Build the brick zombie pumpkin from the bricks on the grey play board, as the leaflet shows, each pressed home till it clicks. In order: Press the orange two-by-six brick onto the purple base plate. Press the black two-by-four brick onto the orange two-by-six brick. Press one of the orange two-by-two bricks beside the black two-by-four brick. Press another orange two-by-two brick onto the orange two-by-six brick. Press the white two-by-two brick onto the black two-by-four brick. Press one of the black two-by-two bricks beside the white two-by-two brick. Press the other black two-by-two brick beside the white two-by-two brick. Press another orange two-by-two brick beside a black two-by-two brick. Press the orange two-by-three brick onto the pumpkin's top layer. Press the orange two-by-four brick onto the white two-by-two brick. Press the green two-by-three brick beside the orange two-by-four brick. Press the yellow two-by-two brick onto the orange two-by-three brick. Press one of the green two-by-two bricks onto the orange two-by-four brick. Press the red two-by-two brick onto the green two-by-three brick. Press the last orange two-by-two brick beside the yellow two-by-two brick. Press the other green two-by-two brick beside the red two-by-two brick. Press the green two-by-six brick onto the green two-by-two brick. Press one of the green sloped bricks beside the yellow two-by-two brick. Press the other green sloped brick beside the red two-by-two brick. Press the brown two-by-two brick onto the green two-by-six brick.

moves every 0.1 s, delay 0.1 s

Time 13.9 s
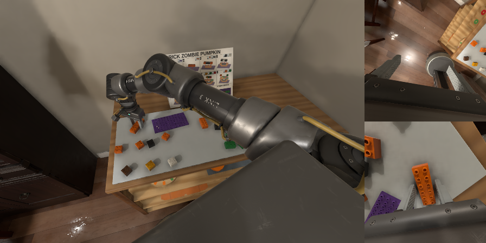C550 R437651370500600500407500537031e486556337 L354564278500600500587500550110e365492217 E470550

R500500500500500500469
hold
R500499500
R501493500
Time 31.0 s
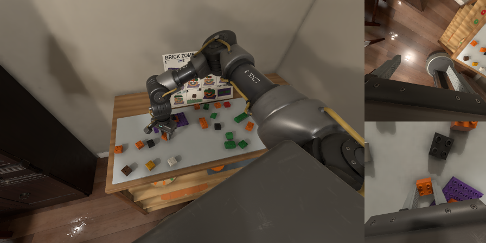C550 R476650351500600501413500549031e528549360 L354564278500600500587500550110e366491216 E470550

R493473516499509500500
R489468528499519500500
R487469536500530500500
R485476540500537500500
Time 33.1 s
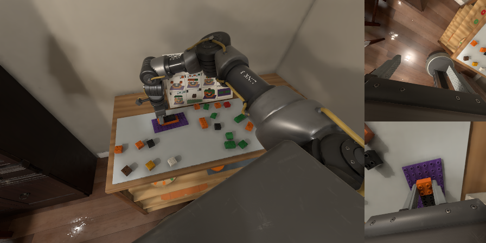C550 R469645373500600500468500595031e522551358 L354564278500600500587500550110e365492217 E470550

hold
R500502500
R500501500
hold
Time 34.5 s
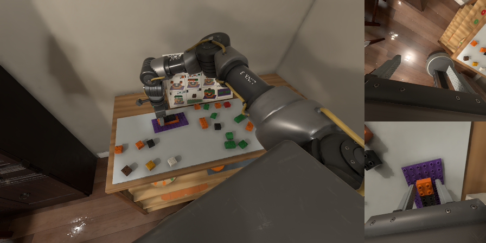C550 R469645373500600500468500595048e522550358 L354564278500600500587500550110e366491216 E470550

R506476504500501500500
R517466511
R533469520500501500500
R546483530500502500500
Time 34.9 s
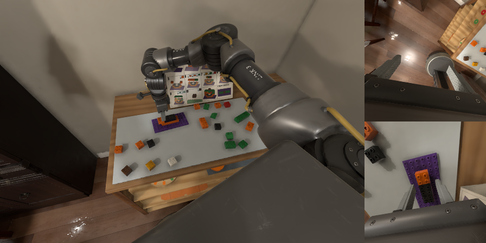C550 R475634377500600501469499595048e529543360 L354564278500600500587500550110e366491217 E470550

R556500536e542495507
R559509539499503500500e542501506
R559512539500503500500e539504504
R559512538500503500500
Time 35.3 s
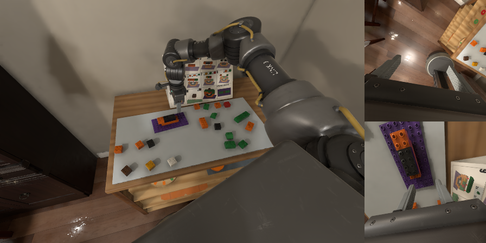C550 R500637393500600500473500596048e545543362 L354564278500600500587500550110e365491216 E470550

R556513535500503500500
R551513533500503500500
R541514526
R526513517501501499500
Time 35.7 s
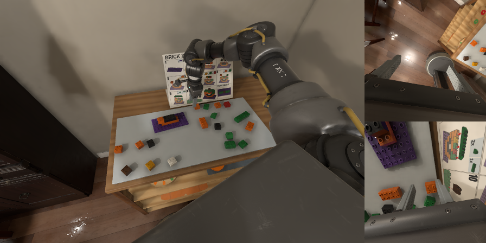C550 R518642404500600499476501597048e555546362 L354564278500600500587500550110e365491216 E470550

R512509508
R504505503
hold
R500500500
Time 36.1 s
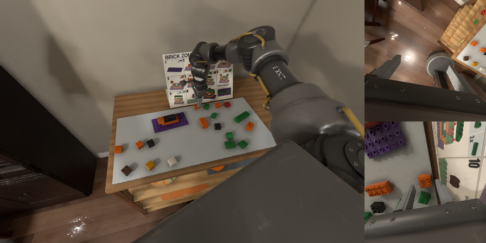C550 R520643406500600500476500597048e555548362 L354564278500600500587500550110e366491217 E470550

hold
R500501500
R500509500
R500517500
R500520500
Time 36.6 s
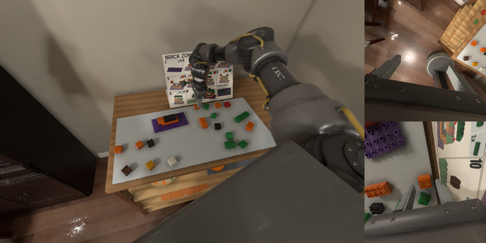C550 R520647406501600500476500597048e555550363 L354564278500600500587500550110e366491217 E470550

R500517500
R500510500
hold
R500500500
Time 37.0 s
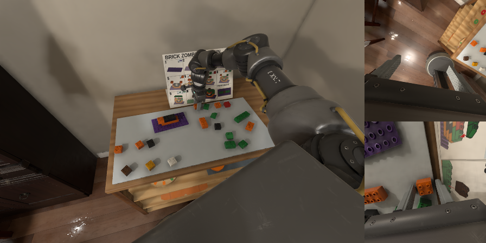C550 R520651406500600500476500597048e554553362 L354564278500600500587500550110e366491217 E470550

R500500499
hold
R500500500500501500460
R500500500500501500460
R500500500500500500460
R500500500500500500460
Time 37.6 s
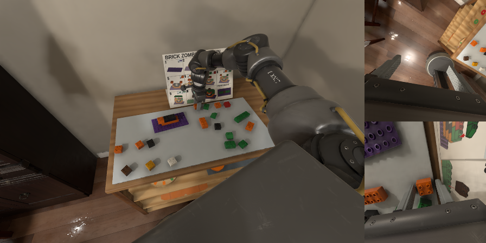C550 R520651406500600500477500597036e554553362 L354564278500600500587500550110e366491217 E470550

R500500500500500500469
hold
R500496499
R499488498
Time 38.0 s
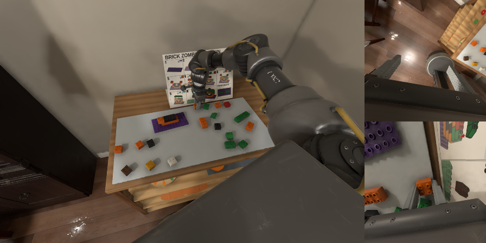C550 R520651406500600500477500597031e554553362 L354564278500600500587500550110e366491216 E470550

R490480491
R476474478500499500500
R462473466500497500500
R453475458500496500500
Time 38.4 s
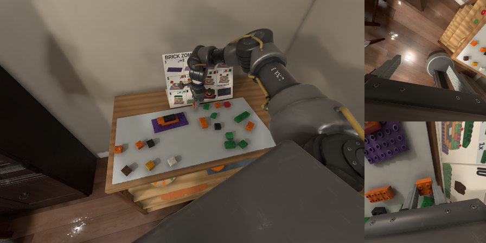C550 R514644400500600501476500597031e554547362 L354564277500600500587500550110e365491216 E470550

R452481456499495500500
R455486459499495500500
R465493468499496500500
R477501479
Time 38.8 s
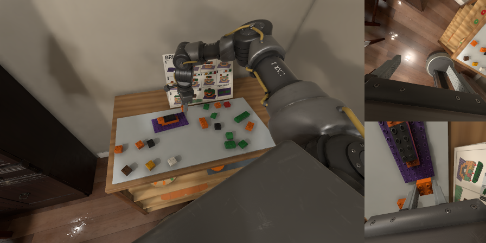C550 R496636385500600500470500595031e547543362 L354564278500600500587500550110e366491217 E470550

R489506489
R496505496500499501500
hold
hold
